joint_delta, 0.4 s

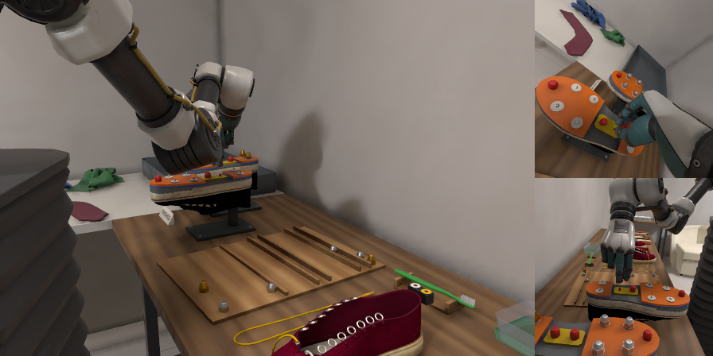R joints 37 22 77 35 -81 -25, 597 -353 193, 0 0 -100, 93 37 0, 4, tips 16 36 124, 23 49 124, 6 60 125, -10 42 57, -22 42 51. Torso joints 419. Base. Camera -530 -368 418, 97 -10 -24, -10 -99 -1

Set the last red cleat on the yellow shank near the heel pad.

R491496482499524488496t499507498i500501501m500494497r500500500l500500500 B500500500
